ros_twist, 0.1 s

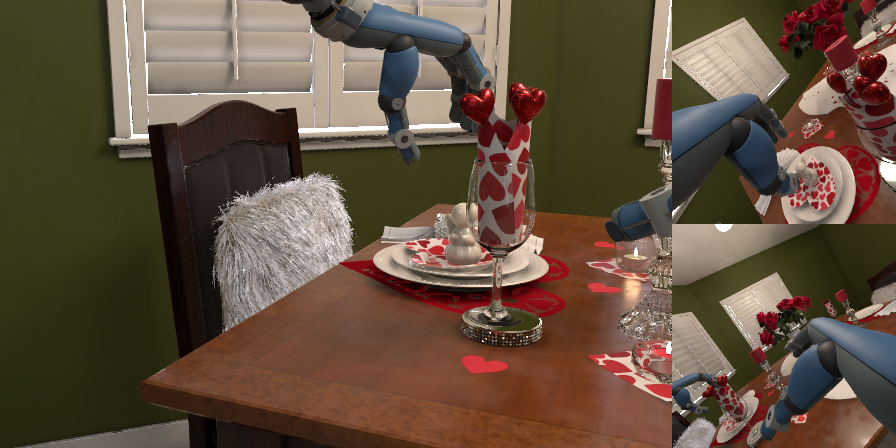R 749 -175 255, 14 94 -30, 96 -6 28, 154, tips 26 -17 196, 37 167 199, 7 168 200, -22 168 194. L 800 374 239, 33 14 -93, -94 -6 -34, 89, tips 26 -17 198, 37 -132 200, 7 -132 200, -22 -134 194. Camera 276 -578 343, 34 91 -22, 94 -35 0

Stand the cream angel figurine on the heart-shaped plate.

right_twist: {linear: {x: 0.000, y: 0.000, z: 0.000}, angular: {x: 0.00, y: 0.00, z: 0.00}}
right_gripper: {position: 0.154}
right_thumb: {thumb_x: 0.000, thumb_y: 0.000, thumb_z: 0.000}
right_index: {index_x: 0.000, index_y: 0.000, index_z: 0.000}
right_middle: {middle_x: 0.000, middle_y: 0.000, middle_z: 0.000}
right_ring: {ring_x: 0.000, ring_y: 0.000, ring_z: 0.000}
left_twist: {linear: {x: -0.020, y: -0.012, z: 0.032}, angular: {x: 0.00, y: 0.00, z: 0.00}}
left_gripper: {position: 0.090}
left_thumb: {thumb_x: 0.000, thumb_y: 0.000, thumb_z: 0.000}
left_index: {index_x: 0.000, index_y: 0.000, index_z: 0.000}
left_middle: {middle_x: 0.000, middle_y: 0.000, middle_z: 0.000}
left_ring: {ring_x: 0.000, ring_y: 0.000, ring_z: 0.000}
